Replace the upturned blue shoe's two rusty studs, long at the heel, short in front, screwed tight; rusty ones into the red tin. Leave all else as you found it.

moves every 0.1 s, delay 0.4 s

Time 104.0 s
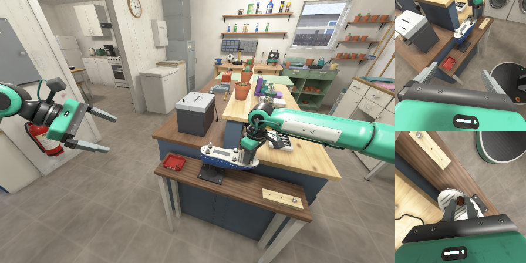C534 R555610355501600500419500441025e629551299 L435563340569564533516532407110e342567258

R501499499500554500500
R501499499500554500500
R501500499500554500500
R501499499501555500500e499495500
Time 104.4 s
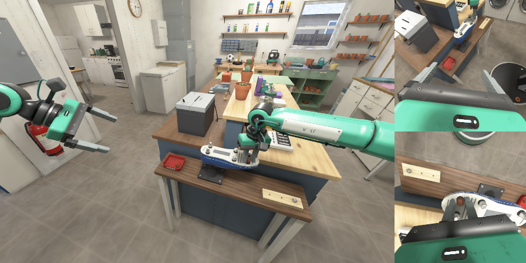C534 R555610355500600499401501513025e629549299 L435563340569564533516532407110e342567258

R501499499501554500500
R500499499500554500500
R501500499500554500500e499496500
R501499499500554500500
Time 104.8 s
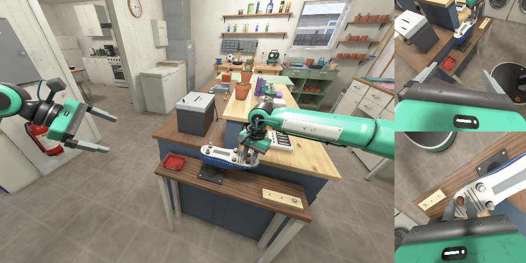C534 R555610355500600499441501580025e629547299 L435563340569564533516532407110e342567258

R501499498500554500500
R500499499501555500500e498494500
R501499499501554500500
R501499499500554500500
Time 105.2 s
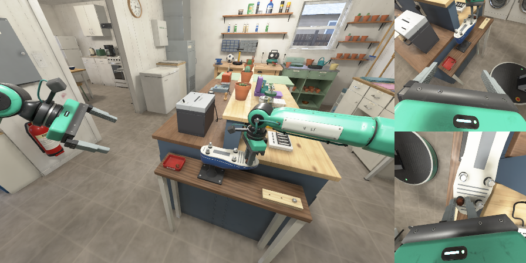C534 R555610356500600500507500600025e628546299 L435563340569564533516532407110e342567258

R501499499500554500500e498493500
R501500499500554500500
R500499499501554500500
R501499499501554500500
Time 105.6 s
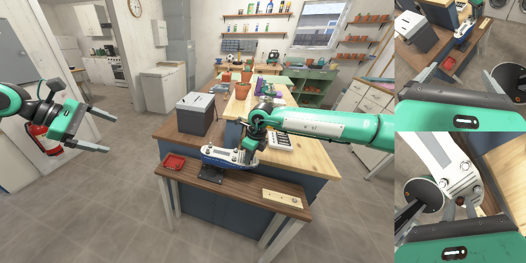C534 R555610355500600500583500556025e628543298 L435562340569564533516532407110e342567258

R501499499500554500500e498494500
R501499499500554501500
R500499499500554500500
R501499498500555500500e496490500
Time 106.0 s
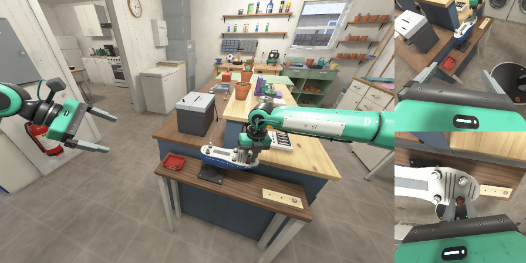C534 R555610355500600500598500479025e627540298 L435563340569564533516532407110e342567258

R501499499500551500500
R501499499500532500500
hold
R501500499500502500500
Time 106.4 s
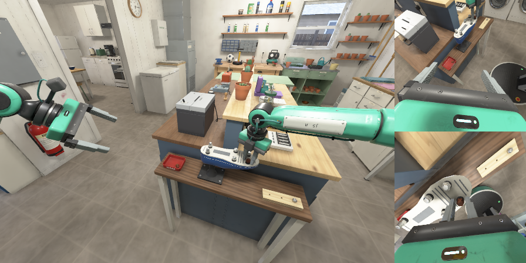C534 R555610355500600500561500421025e627539298 L435563340569564533516532407110e342567258

R501500499500500500475
hold
hold
hold
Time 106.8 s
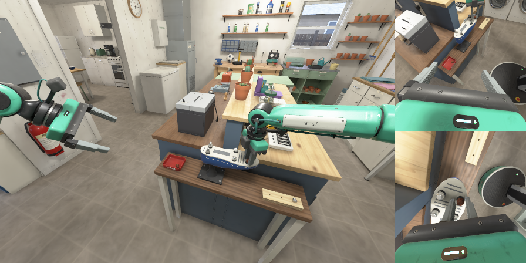C534 R555610355500600500517500401025e626536298 L435563340569564533516532407110e342567258

R501499499500496500500
R501499499500478500500
R501499499500458500500
R501499499500448500500
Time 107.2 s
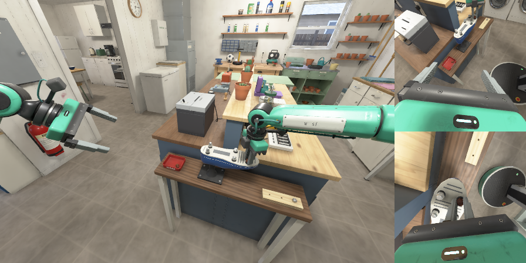C534 R555610355501600500517500401015e626536298 L435563340569564533516532407110e342567258

R501499499500446500500e502507501
R501499499500445500500
R501499499500446500500
R501499498500446500500
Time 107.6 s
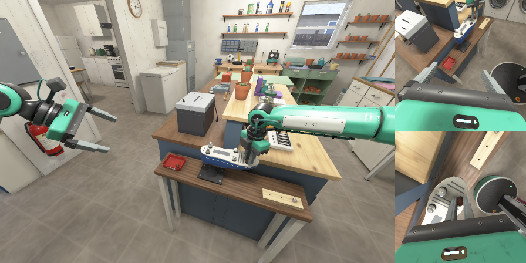C534 R555610355501600500555500417015e627538298 L435563340569564533516532406110e342567258

R501499498500446500500e500504501
R501499498500445500500
R501499498500446500500
R501499498500446500500
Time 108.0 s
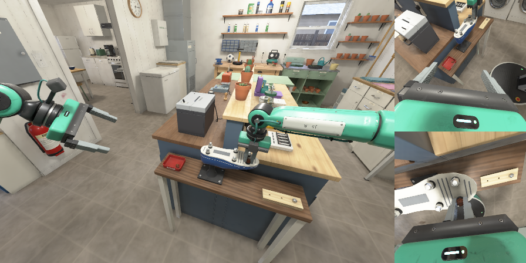C534 R555610355500600500598500482015e628542298 L435563340569564533516532407110e342567258

R501499498500446500500
R501499498499446500500e499504502
R502499498499446500500
R502499498500445500500
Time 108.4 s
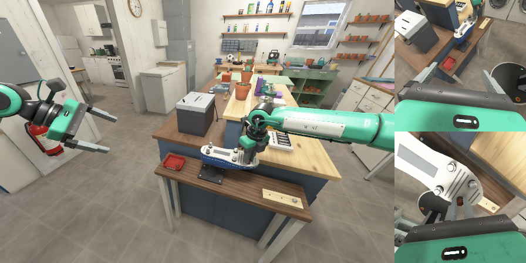C534 R555610355500600500581500559015e628544298 L435563340569564533516532406110e342567258

R502499499500445500500
R502499499500446500500e498503502
R502499499500446500500
R502499499500446499500
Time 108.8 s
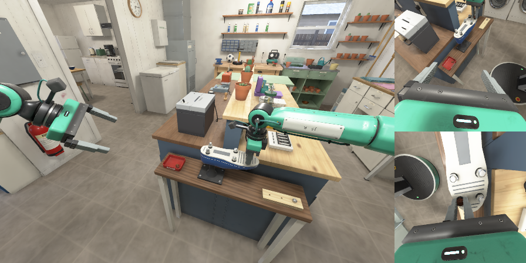C534 R555610355500600500514500599015e629547298 L435563340569564533516532407110e342567258

R502499499500446499500
R502499499500446500500e500504501
R502499499500446500500
R501499499500445500500
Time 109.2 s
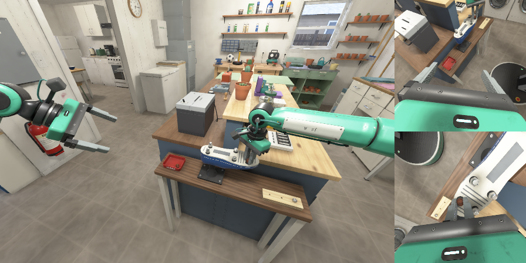C534 R555610355500600500438500578015e629548299 L435562340569564533516532407110e342567258

R501499499500446500500e499501501
R501499499500446500500
R501499499500449500500
R501499499500468500500
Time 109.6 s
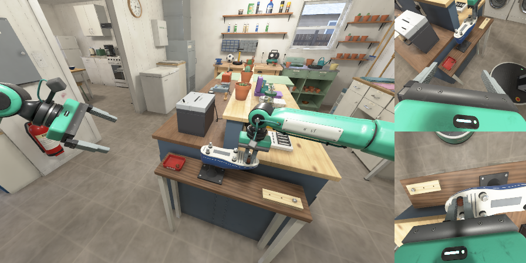C534 R555610355500600500400500510015e629550299 L435563340569564533516532407110e342567258

R501499499501488500500
hold
hold
R501499499500501500510
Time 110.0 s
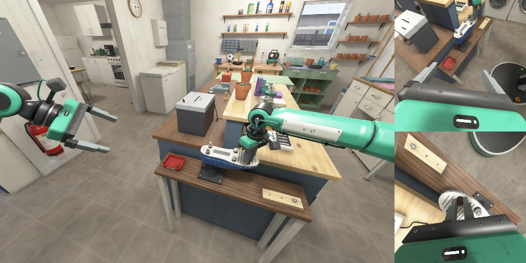C534 R555610355500600499421500439015e629551299 L435563340569564533516532407110e342567258

hold
hold
hold
R501499499500503500500
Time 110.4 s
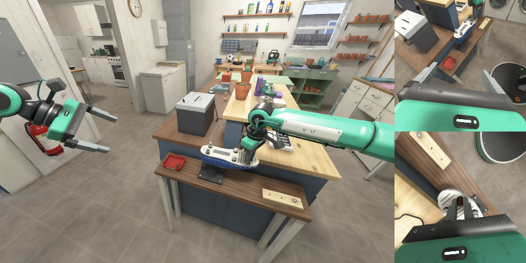C534 R555610355501600500423500436015e629551299 L435563340569564533516532407110e342567258

R501499499500522500500
R500499499500542500500
R500499499500552500500e498496501
R501499499500554500500
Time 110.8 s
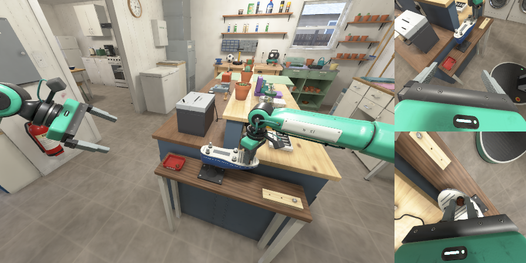C534 R555610355501600500423500437025e629551299 L435563340569564533516532407110e342567258

R501499498501554500500
R501500498501555500500e499495500
R501500499500555501500
R501499499500554501500
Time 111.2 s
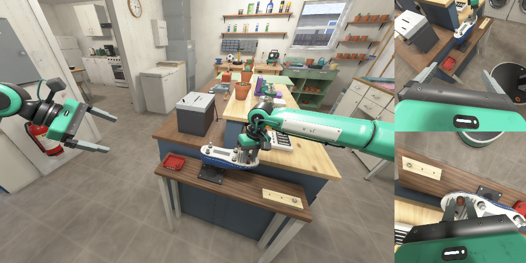C534 R555609355501600499400501502025e629550299 L435562340569564533516532407110e342567258

R501499499500554500500
R501499499500554500500e497493501
R500499499500554500500
R500499499501554500500
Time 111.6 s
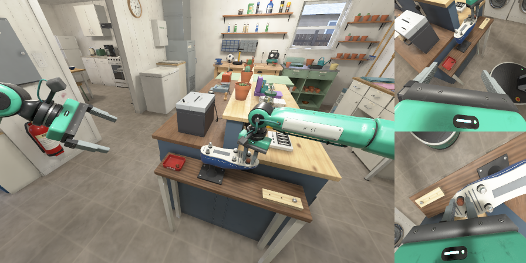C534 R555610355500600499433500574025e629548299 L435563340569564533516532407110e342567258

R501499499500554500500
R501499499500554500500
R501500499500554500500e498493500
R501500499501554500500
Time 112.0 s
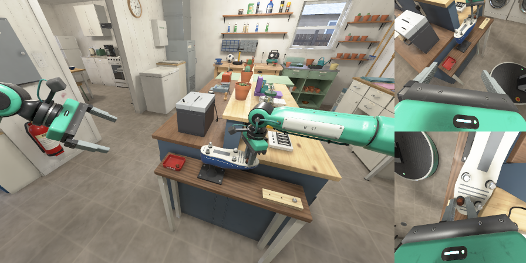C534 R555610355500600499497501600025e628546298 L435563340569564533516532407110e342567258

R501499499501555500500
R501499498500554500500
R501499499500554500500
R500499499500554500500e497493501
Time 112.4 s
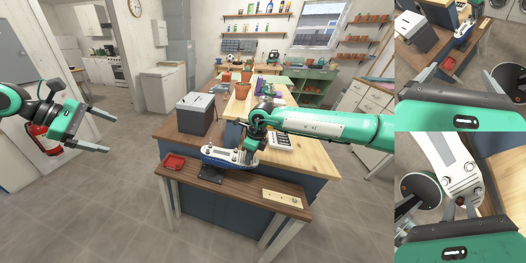C534 R555610355500600500577500564025e628543298 L435562340569564533516532407110e342567258

R500499499500554500500
R501499499500554500500
R501500499500554500500e497493500
R501499499501554500500
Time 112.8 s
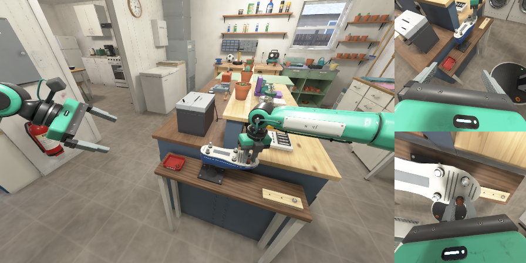C534 R555610355500600500600500499025e628542298 L435562340569564533516532407110e342567258

R501498499501554500500
R501499499500551500500
R501500499500532500500
R501499499500512500500
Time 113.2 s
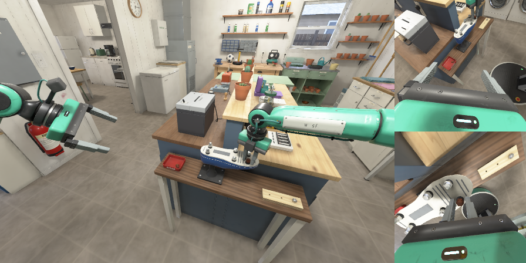C534 R555610355500600500569500427025e627539298 L435563340569564533516532407110e342567258

hold
R501499499500500501475
hold
hold
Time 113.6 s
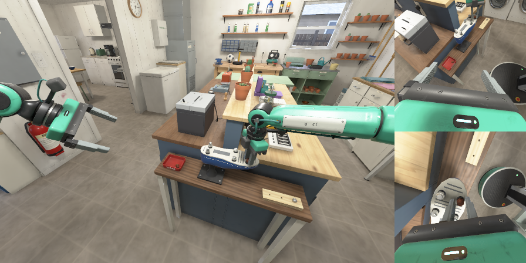C534 R555610355501600500517500401025e626537298 L435563340569564533516532407110e342567258

hold
R501499499500496500500
R501499499500477500500e498501502
R501499499500457500500
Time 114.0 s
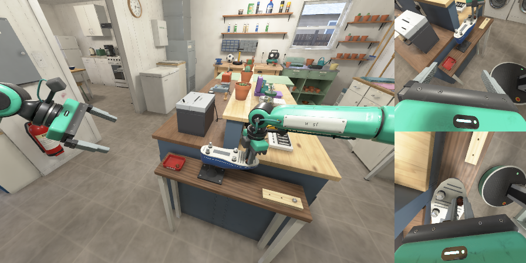C534 R555610355500600500516500401015e626537298 L435563340569564533516532407110e342567258

R501499499500448500500
R501499499500446500500
R501499499500446500500e502508501
R501499499500446500500
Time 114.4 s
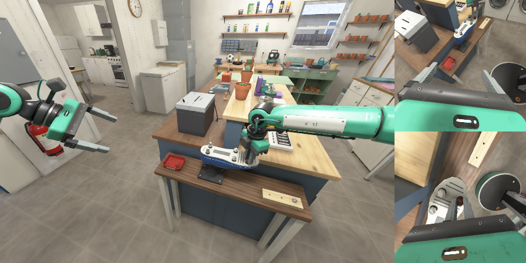C534 R555610355500600500539500408015e626537298 L435563340569564533516532407110e342567258

R501499498500446500500
R501499498500446500500e500504501
R501499498500446500500
R501499498500445500500
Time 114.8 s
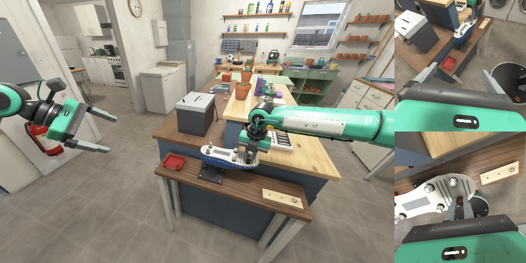C534 R555610355500600500596500473015e628541298 L435563340569564533516532407110e342567258

R501499498500445500500
R501499498500446500500e500504501
R501499498500446500500
R502499498500446500500
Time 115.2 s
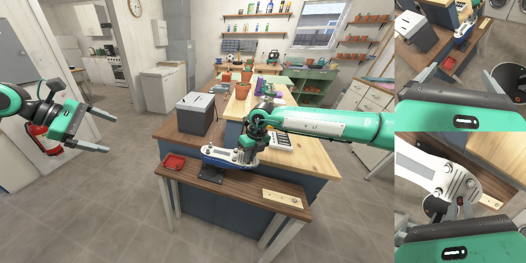C534 R555609355500600500586500551015e628543298 L435563340569564533516532406110e342567258

R502499498500446500500
R502499499500446500500e499505502
R502499499500446500500
R502499499500446500500
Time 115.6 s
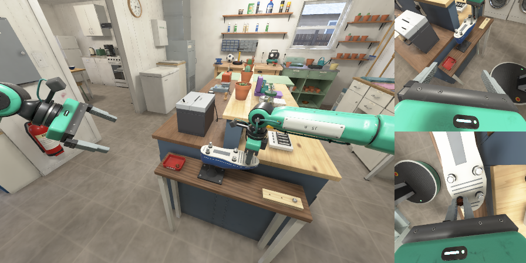C534 R555609355500600500523500597015e629545298 L435562340569564533516532406110e342567258

R502499499500446500500e499505502
R502499499500446500500
R502499499500446500500
R502499499500446500500e498502502
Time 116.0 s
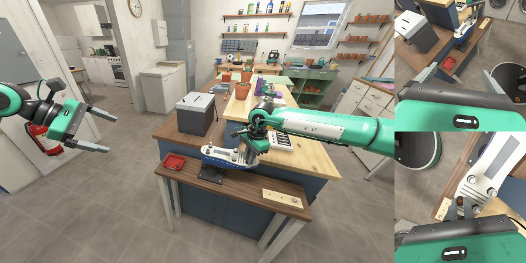C534 R555609355500600500446500584015e629548298 L435562340569564533516532407110e342567258

R501499499500445500500
R501499499501445500500
R501499499500446500500
R501499499500450500500e499502501
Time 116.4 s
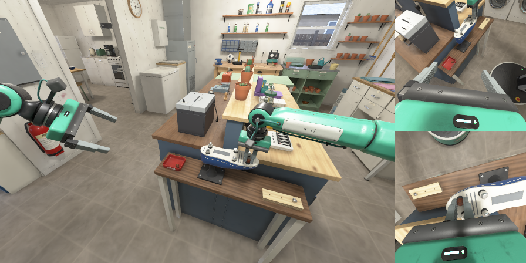C534 R555610355500600499404500530015e629550299 L435563340569564533516532407110e342567258

R501499499501468500500
R501499499501488500500
R501499499500498500500
hold
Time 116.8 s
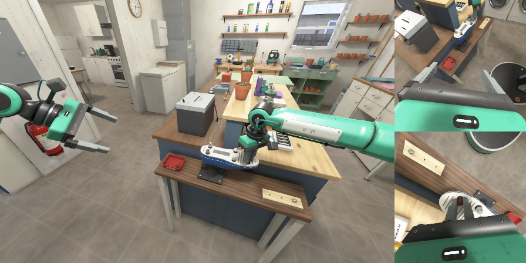C534 R555609355500600499417500445015e629551299 L435563340569564533516532407110e342567258

R501499499500500500510
hold
hold
hold
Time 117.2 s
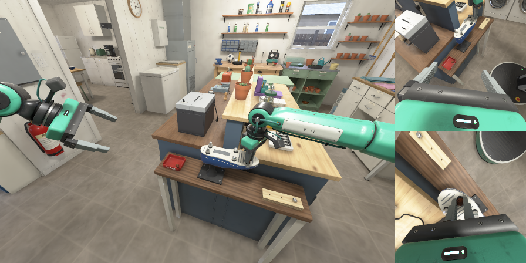C534 R555609355500600500423500436015e629551299 L435562340569564533516532407110e342568258

R501499499500504500500
R501499499500522500500
R500500499500542500500
R500500499501553500500
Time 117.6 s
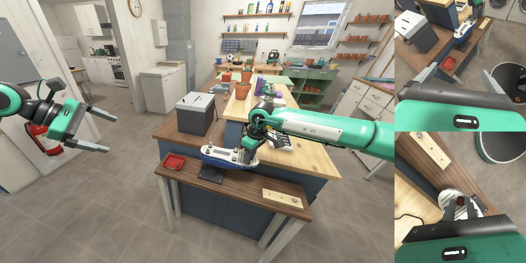C534 R555609355500600500423500436025e629551299 L435562340569564533516532407110e342568258

R501499498501554500500e499495500
R501499498500554500500
R501499499500554500500
R501499500500554500500e499495500
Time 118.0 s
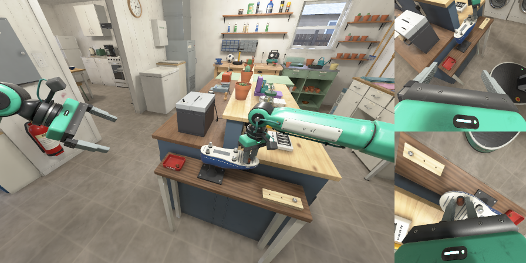C534 R555609355500600500401500483025e629550299 L435562340569564533516532407110e342568258

R501499499500554501500
R501499499500555500500
R501500498500554500500
R500499499501554500500e499495500
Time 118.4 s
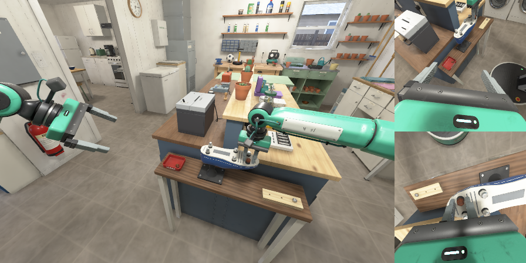C534 R555609355500600499419501559025e629548299 L435562340569564533516532407110e342567258

R501499499501554500500
R501499499500554500500
R501500499500555500500e499496500
R500499499500555500500
